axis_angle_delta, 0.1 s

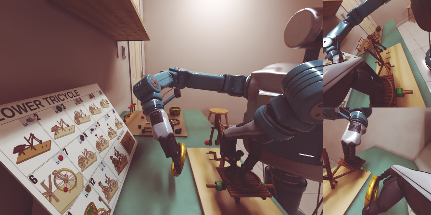R 629 -219 884, -26 28 -92, 74 67 -1, 58, tips 15 -1 125, 15 98 126, 6 45 63. L 579 -75 892, 0 0 -100, 29 96 0, 0, tips 15 -38 124, 16 -56 125, 6 -44 74. Base. Camera 923 10 1121, -69 -67 -25, -69 72 -1

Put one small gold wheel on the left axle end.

right position: 2.3 4.7 -0.7; rotation: 0.77 0.64 0.06 7.6; gripper: 4.3; thumb: 0.1 1.4 0.1; index: 0.0 -1.2 0.3; middle: 0.0 0.0 0.0
left position: 0.1 0.0 -0.5; rotation: 0.32 0.87 0.38 0.1; gripper: 0.0; thumb: 0.0 0.2 0.0; index: -0.1 -0.1 0.1; middle: 0.0 0.0 -0.1
base: 0.0 0.0 0.0
